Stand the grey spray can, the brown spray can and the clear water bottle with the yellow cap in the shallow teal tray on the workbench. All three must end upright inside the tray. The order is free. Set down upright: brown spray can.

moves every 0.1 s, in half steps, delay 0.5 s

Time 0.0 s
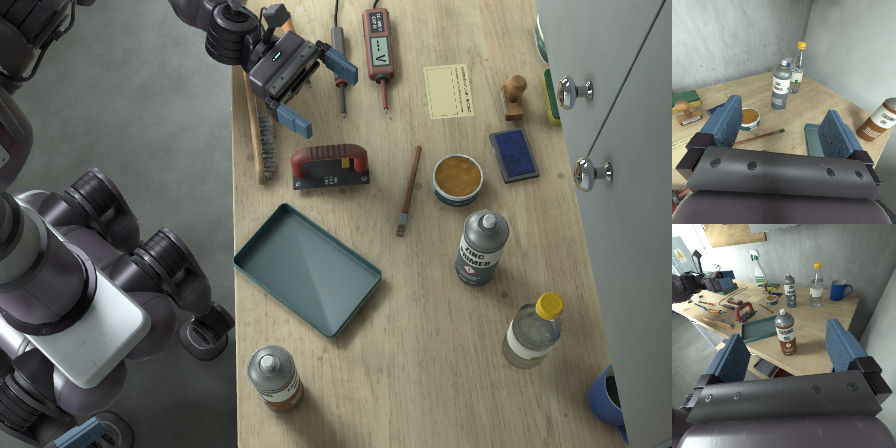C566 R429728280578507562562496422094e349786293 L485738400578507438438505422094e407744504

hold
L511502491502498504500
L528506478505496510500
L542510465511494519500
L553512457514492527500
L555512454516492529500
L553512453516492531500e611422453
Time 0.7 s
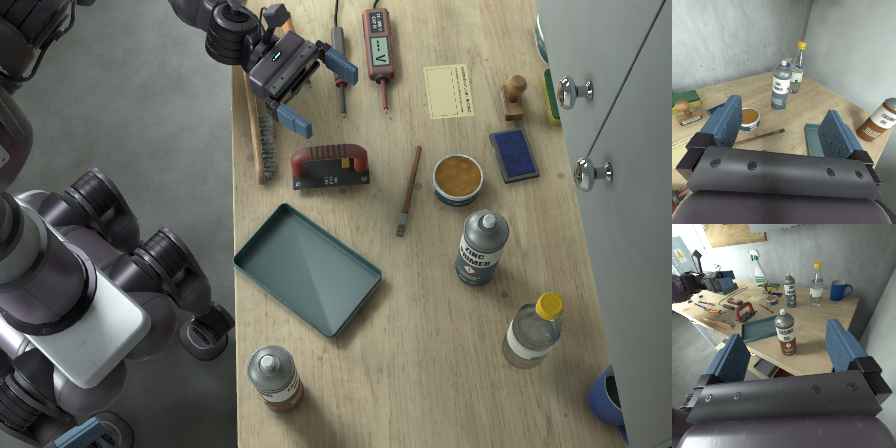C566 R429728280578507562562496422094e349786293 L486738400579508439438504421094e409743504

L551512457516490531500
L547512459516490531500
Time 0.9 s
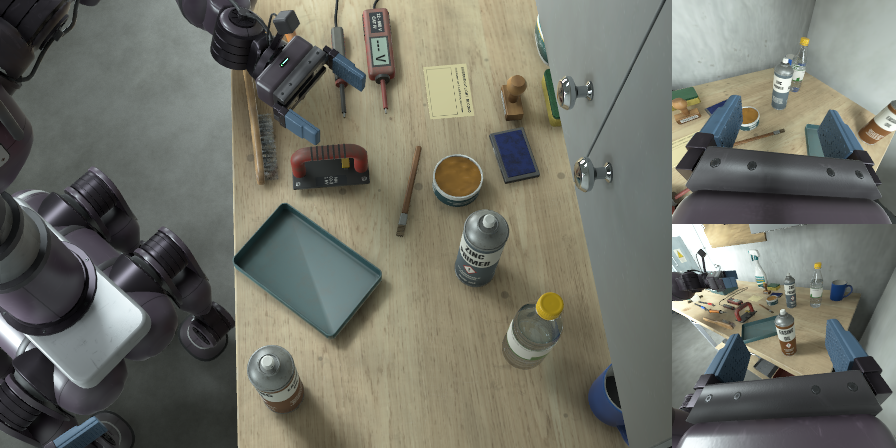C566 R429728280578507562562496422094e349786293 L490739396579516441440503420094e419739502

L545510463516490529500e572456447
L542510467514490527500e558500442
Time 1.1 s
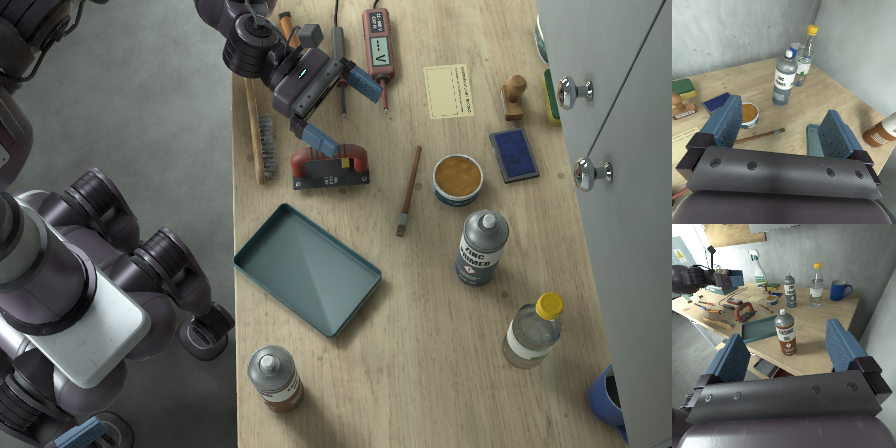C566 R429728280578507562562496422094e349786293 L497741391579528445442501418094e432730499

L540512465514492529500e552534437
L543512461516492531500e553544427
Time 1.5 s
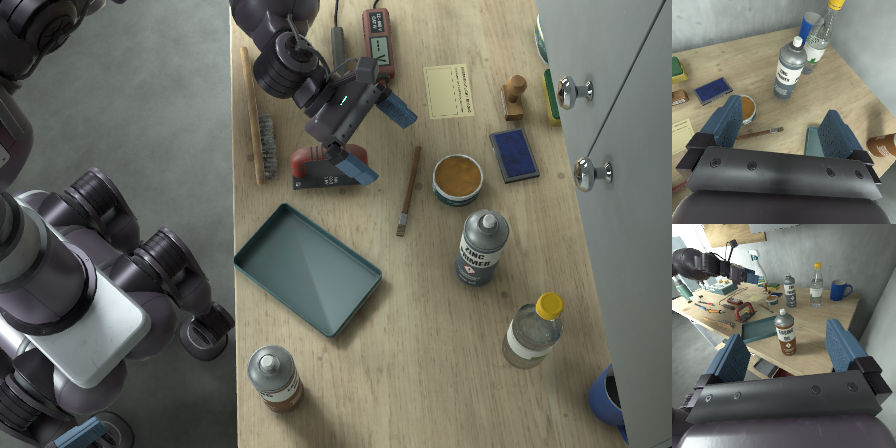C566 R429728280578507562562496422094e349786293 L507744382574551456449499414094e452717487

L547510455516492531500
L545508459514492527500
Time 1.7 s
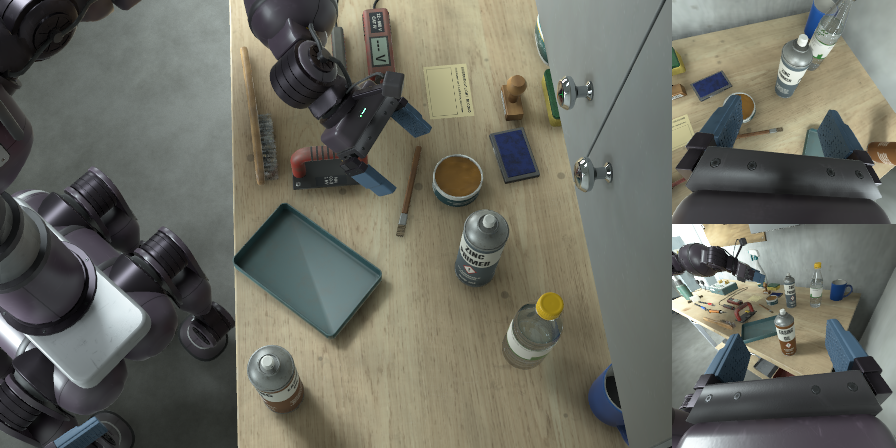C566 R429728280578507562562496422094e349786293 L512745379569561461452498412094e458720480

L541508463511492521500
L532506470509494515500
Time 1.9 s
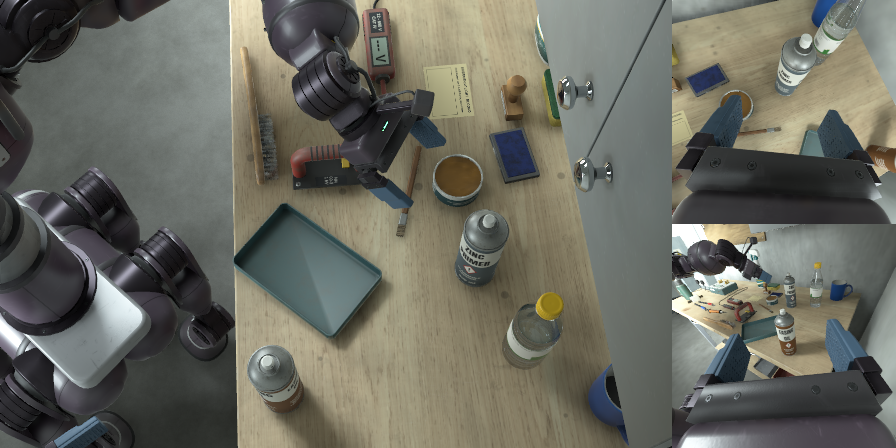C566 R429728280578507562562496422094e349786293 L517746374562571468456498410094e464724471

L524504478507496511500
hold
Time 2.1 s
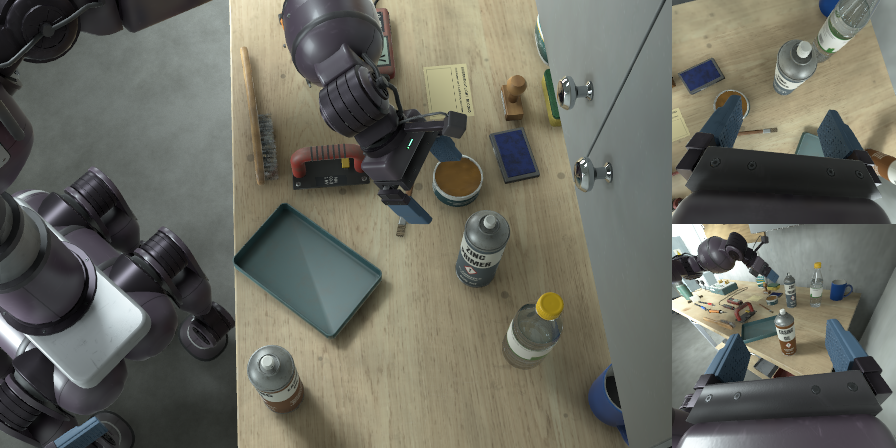C566 R429728280578507562562496422094e349786293 L523748370554580474459499409094e469726461

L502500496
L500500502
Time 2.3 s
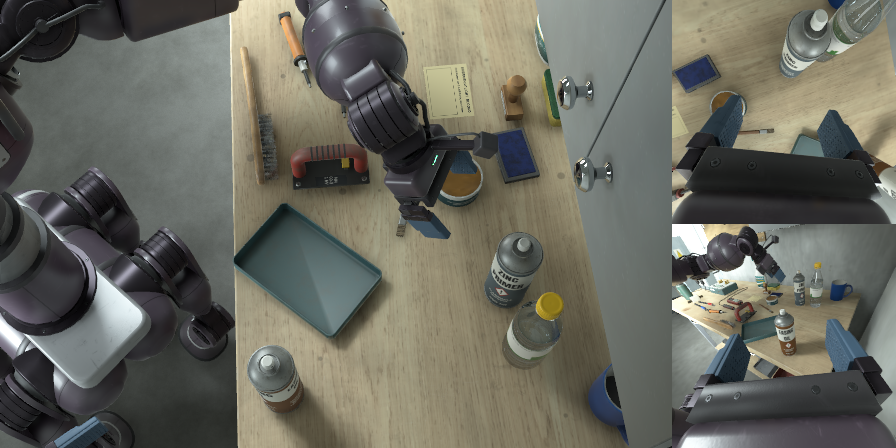C566 R429728280578507562562496422094e349786293 L527749365548585479462499408094e473727453

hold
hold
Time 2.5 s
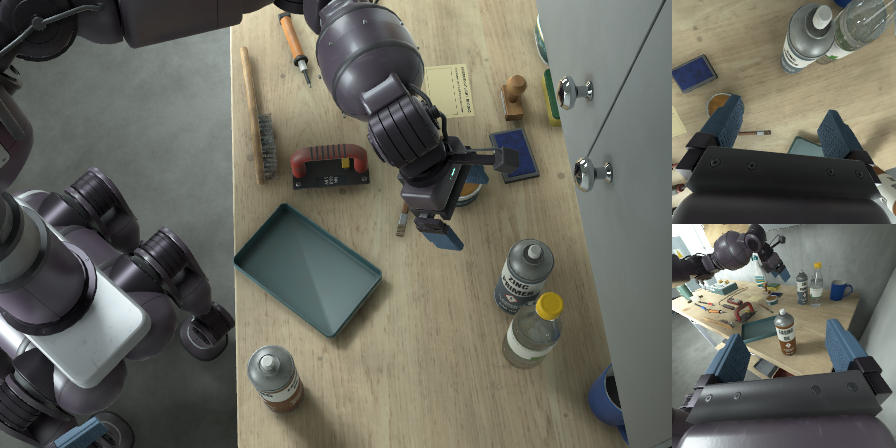C566 R429728280578507562562496422094e349786293 L530749363544588483463500407094e475728448

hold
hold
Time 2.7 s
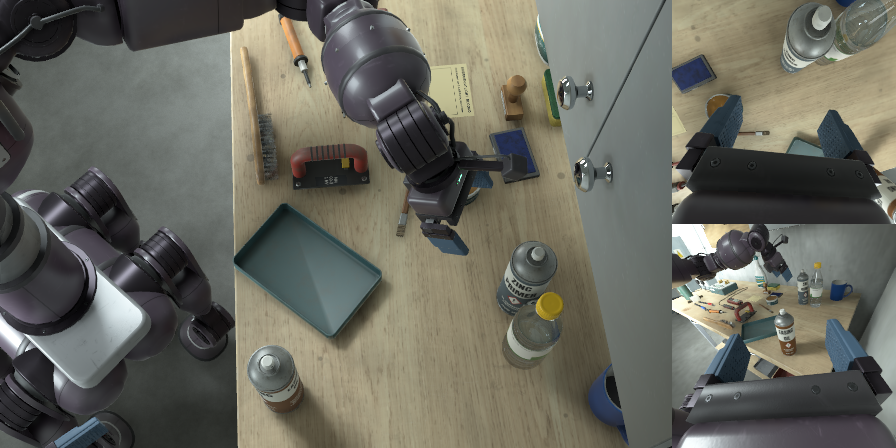C566 R429728280578507562562496422094e349786293 L531749362544588483463500407094e476728447

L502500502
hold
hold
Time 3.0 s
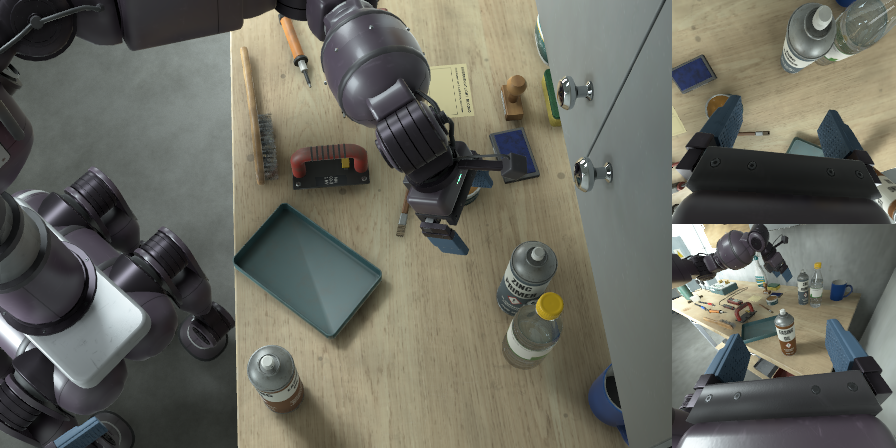C566 R429728280578507562562496422094e349786293 L531749363544588483463500407094e476728447

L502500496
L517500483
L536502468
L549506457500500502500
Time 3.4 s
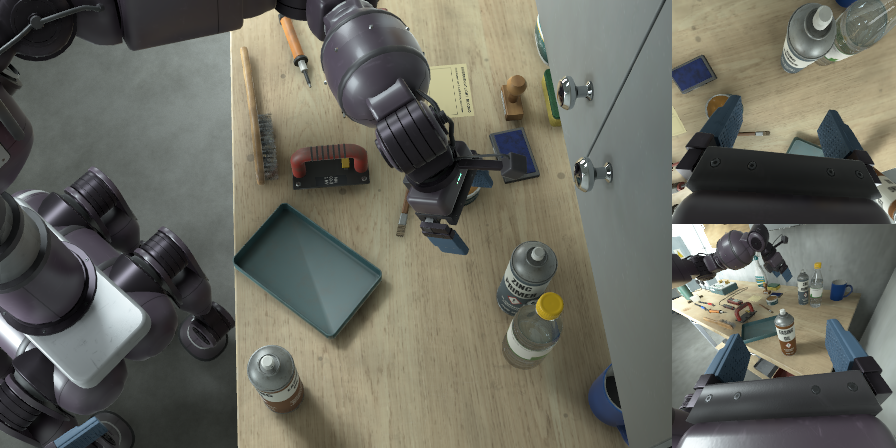C566 R429728280578507562562496422094e349786293 L531749363544588483463500407094e476728447

L553506453
L545502463
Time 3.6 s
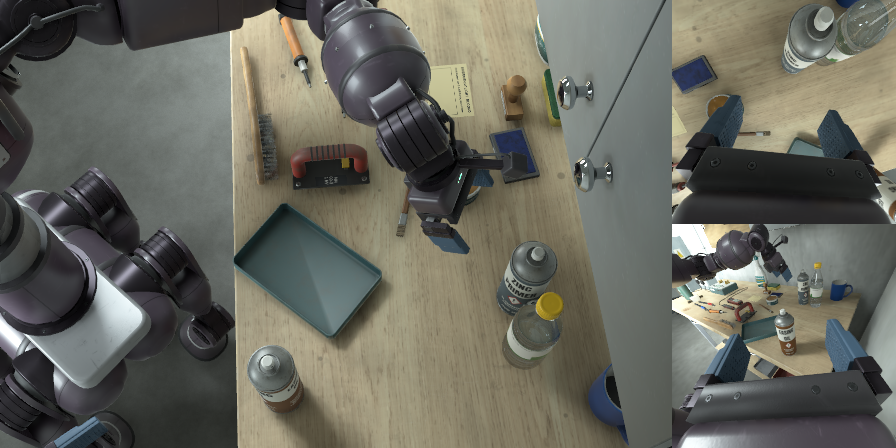C566 R429728280578507562562496422094e349786293 L531749363544588483463500407094e476728447

L532498476
L517498489
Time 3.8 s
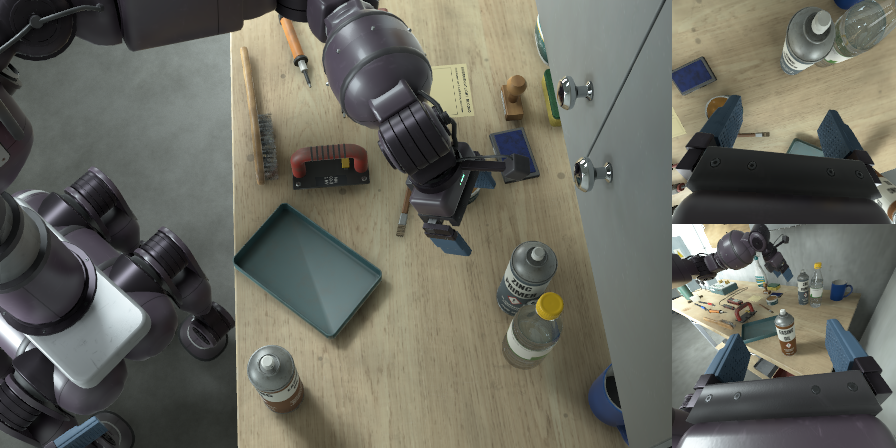C566 R429728280578507562562496422094e349786293 L534749361544588483463500407094e477728442

L506498496
hold
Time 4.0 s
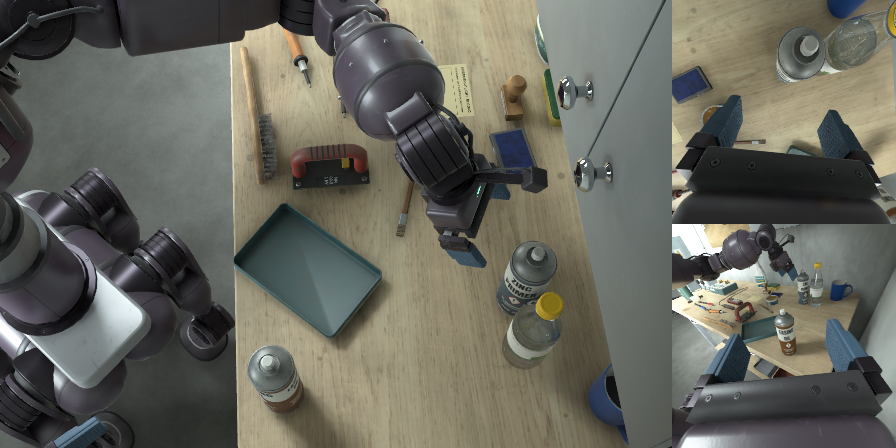C566 R429728280578507562562496422094e349786293 L539750356543589483463500407094e479728435

hold
L478500493500504500500
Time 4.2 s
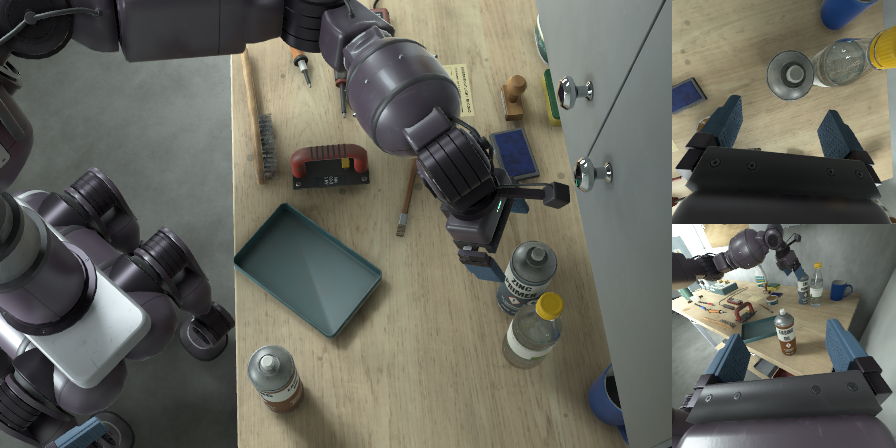C566 R429729280578507562562496422094e349786293 L544750352543589483463500407094e480728431

L457500483500506500500
L435498476502510502500
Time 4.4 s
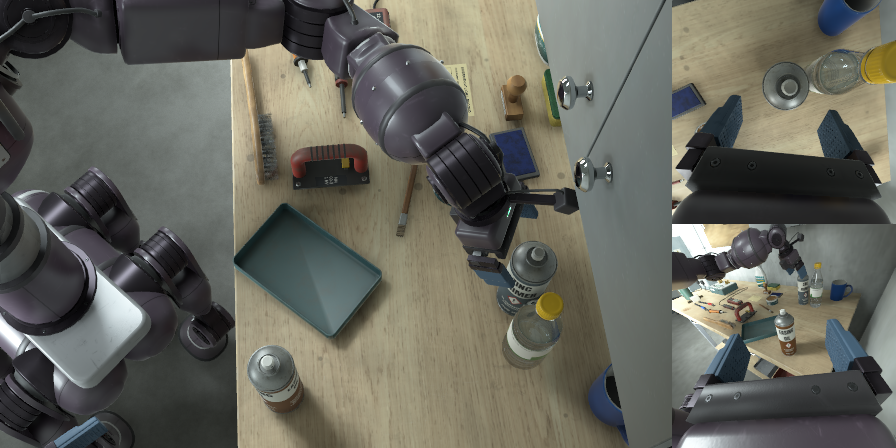C566 R429728280578507562562496422094e349786293 L545750351543589483463500407094e480728430

L422494471504514504500
L412490468504516504500
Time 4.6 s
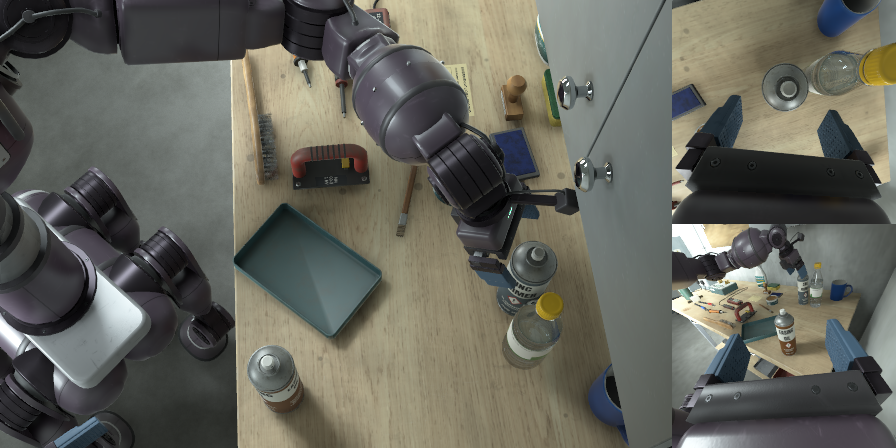C566 R429728280578507562562496422094e349786293 L545750351543589483463500407094e480728430

L406486468502518504500
L404482466504520504500e499508490
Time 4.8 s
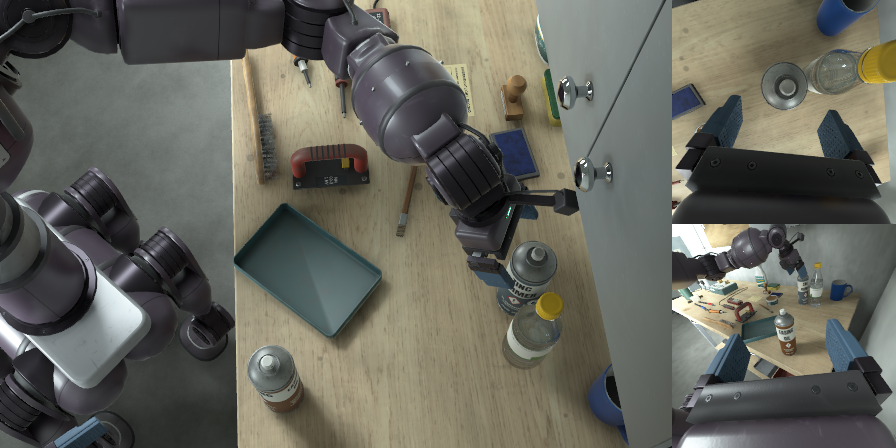C566 R429729280578507562562496422094e349786293 L542750350543589482461500408094e480729431

L406478466504520506500
L406476464504520506500
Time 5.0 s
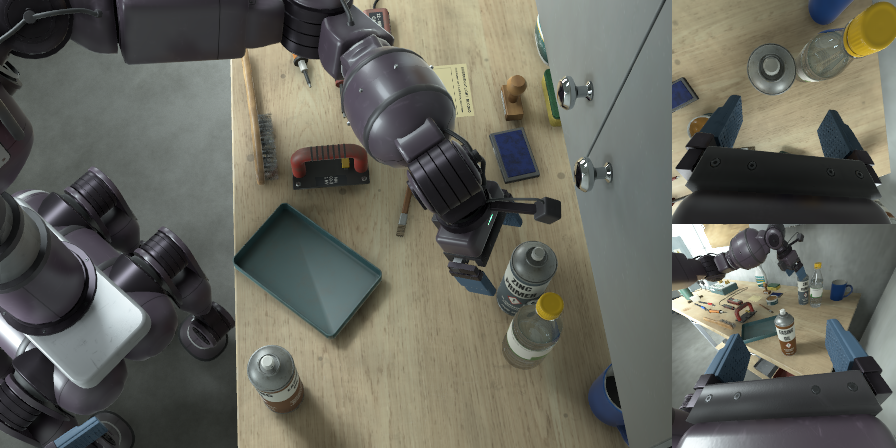C566 R429728280578507562562496422094e349786293 L535749347541589481458500409094e479729431

L406478464504520506500
L406480464504520506500
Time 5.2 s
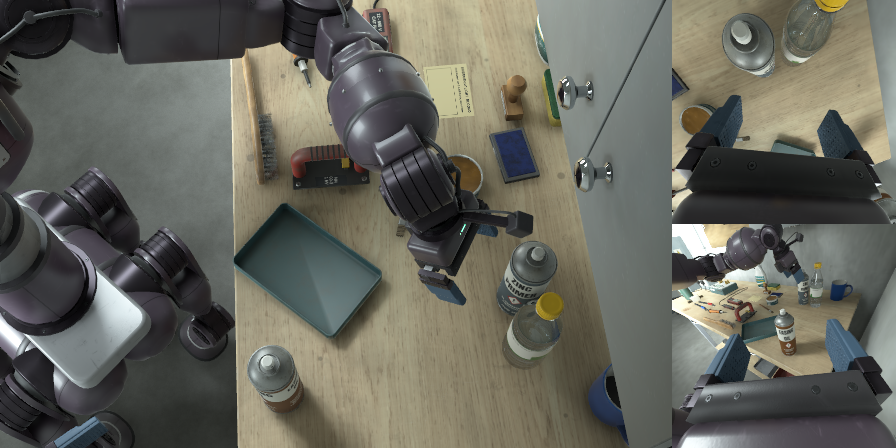C566 R429728280578507562562496422094e349786293 L525748343539590480452501412094e479729431

L406482462504522506500
L406484462504522504500
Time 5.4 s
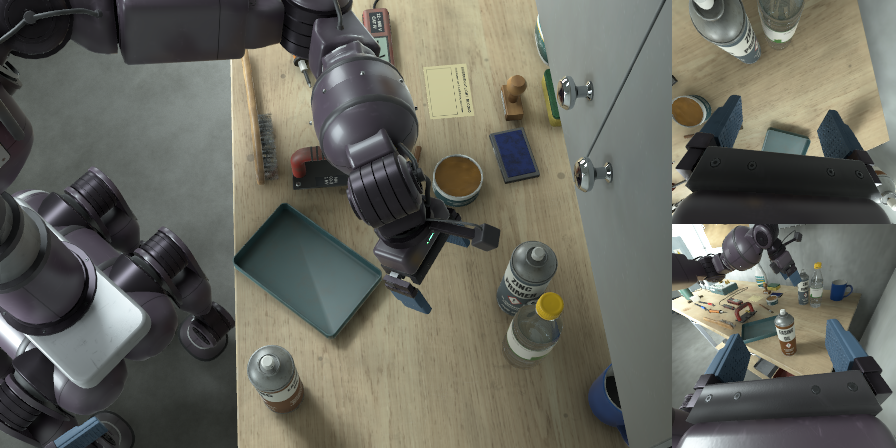C566 R429728280578507562562496422094e349786293 L514746340536591478445501416094e479730429

L406488460504520504500e507484454
L408498460504518504500e505484452
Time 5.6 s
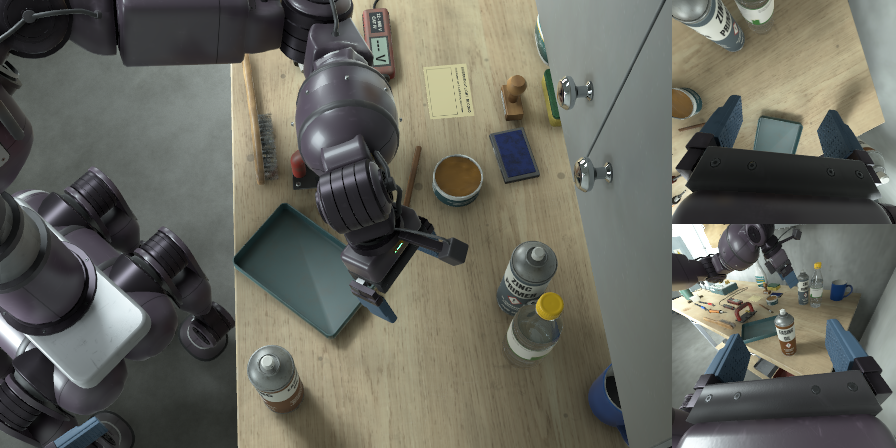C566 R429728280578507562562496422094e349786293 L504743336532592476439501421094e480730426

L414504460504516504500e503482452
L424510463504514504500e503480458
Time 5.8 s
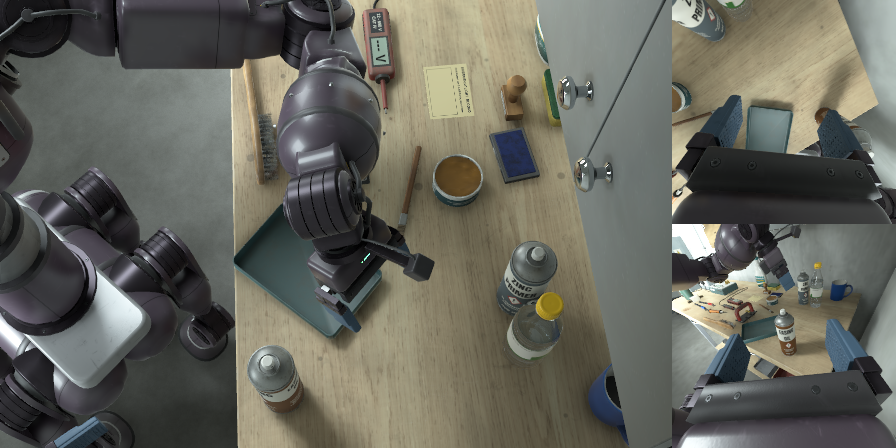C566 R429728280578507562562496422094e349786293 L494741332529593475433501425094e480730422

L438514470502510504500e499492462
L455516477502508502500
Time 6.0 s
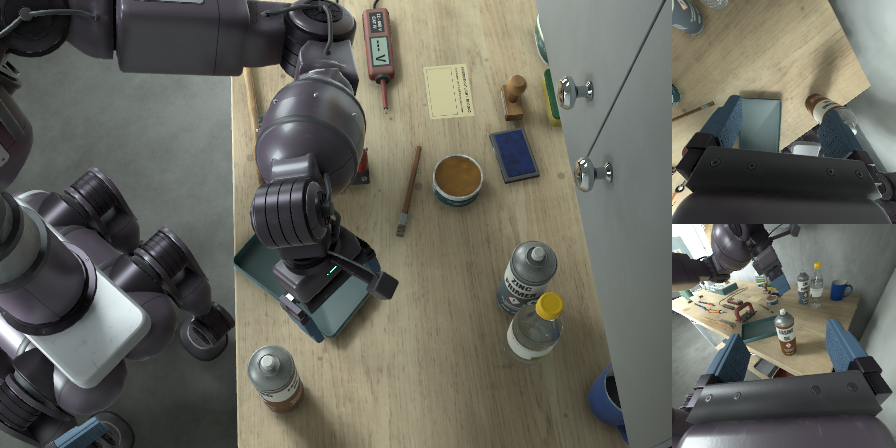C566 R429728280578507562562496422094e349786293 L484740327525593474427501431094e481728417

L471514484500506502500
L487508491
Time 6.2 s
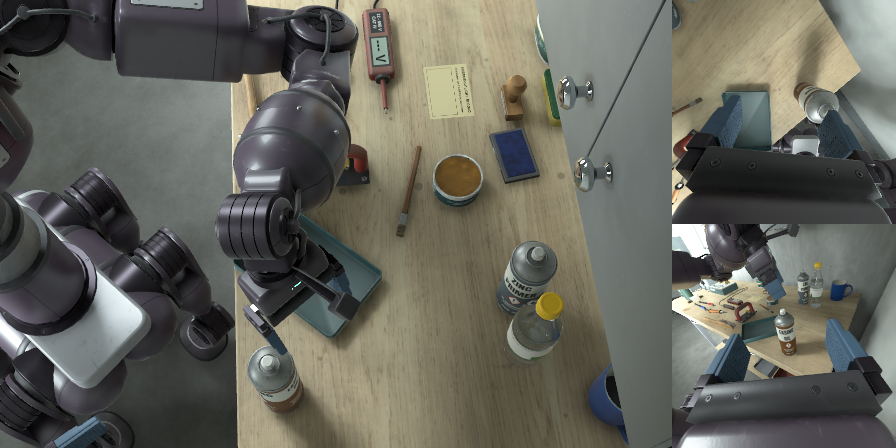C566 R429728280578507562562496422094e349786293 L474740323522594474423501436094e481727412

L496502498
hold
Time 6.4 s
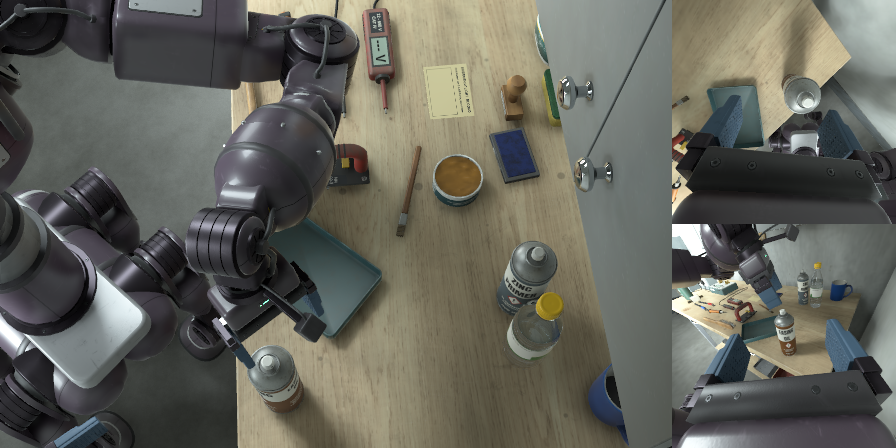C566 R429728280578507562562496422094e349786293 L466741319520595474420500440094e481725408

hold
hold
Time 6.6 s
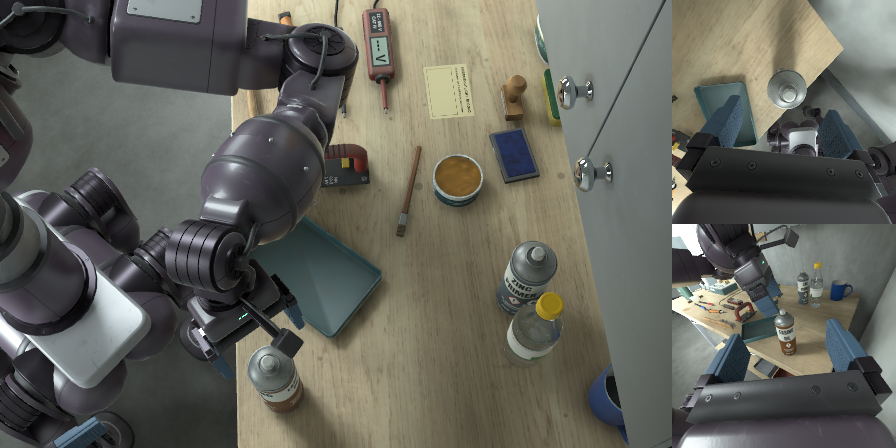C566 R429729280578507562562496422094e349786293 L462743317519595474419500442094e481726405

L506518496500500500490
L515538493
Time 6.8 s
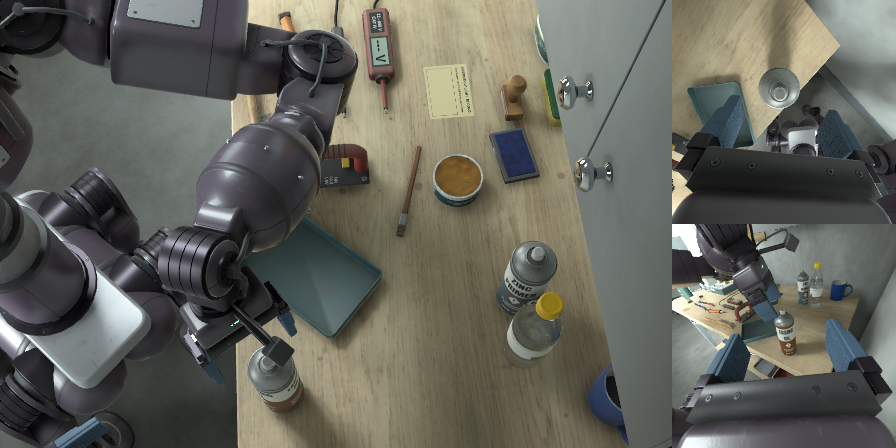C566 R429728280578507562562496422094e349786293 L461743316518595474418500442094e481727405

L517550489502500500500
L517550489
L515546489
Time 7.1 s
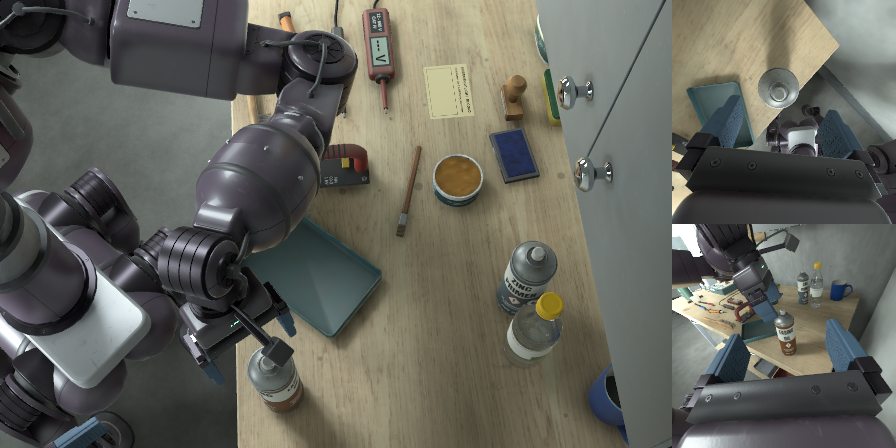C566 R429728280578507562562496422094e349786293 L461743316518595474418499442094e481727405

L511538491
L507528492
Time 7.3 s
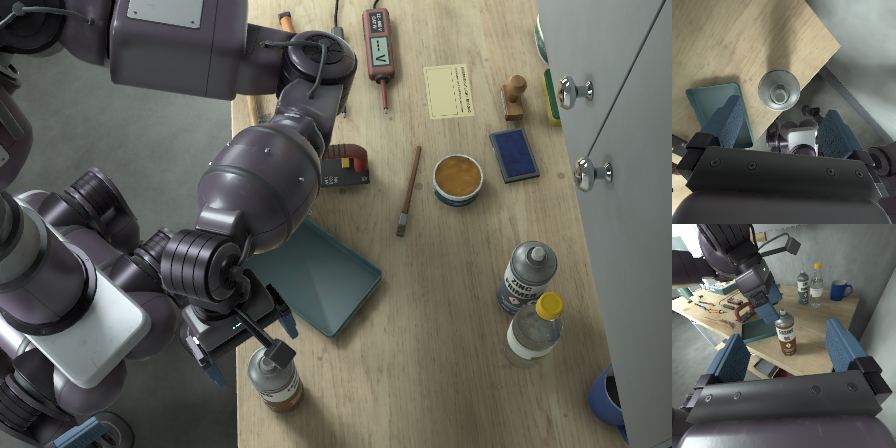C566 R429728280578507562562496422094e349786293 L462747315518595474418500442094e480729405

L504520494
L502510496
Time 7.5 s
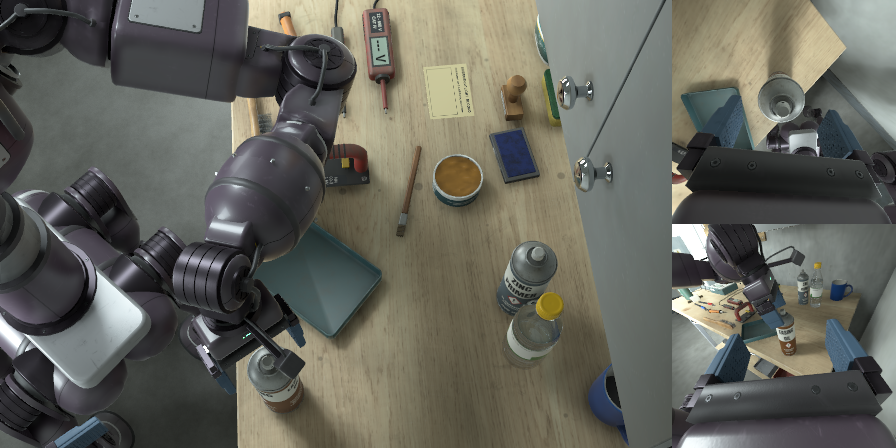C566 R429729280578507562562496422094e349786293 L464753314518595475418500442084e480731405

hold
hold
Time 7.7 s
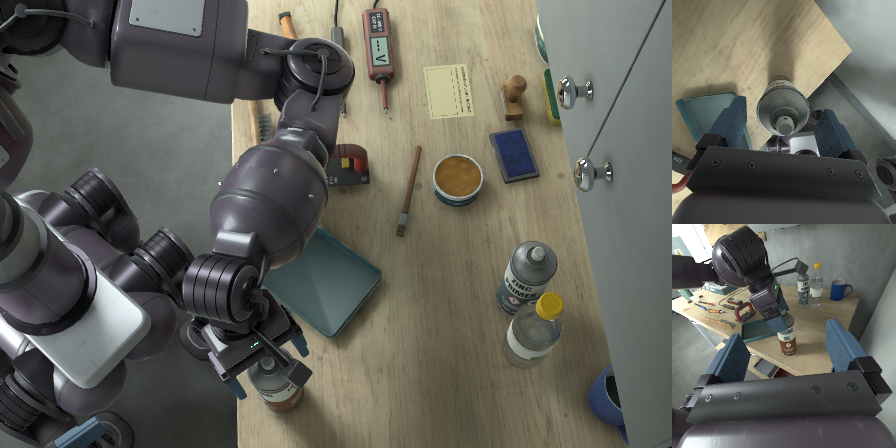C566 R429728280578507562562496422094e349786293 L465757313518595475418500442084e479733405

L500500500500498500465
hold
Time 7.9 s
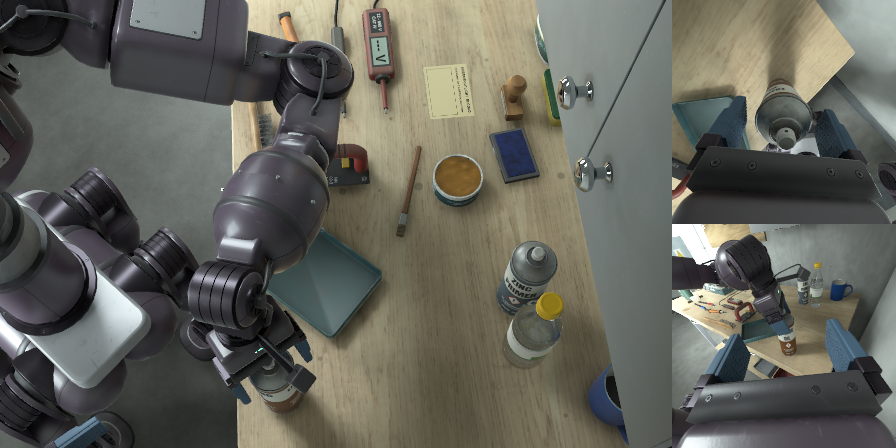C566 R429728280578507562562496422094e349786293 L466760312518595475418500442084e479734405

hold
hold
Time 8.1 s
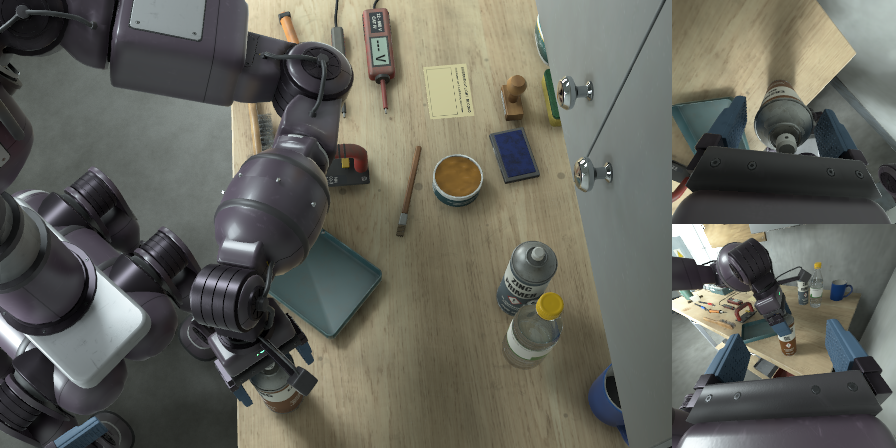C566 R429728280578507562562496422094e349786293 L466760312518595475418500442084e479734405

hold
hold
hold
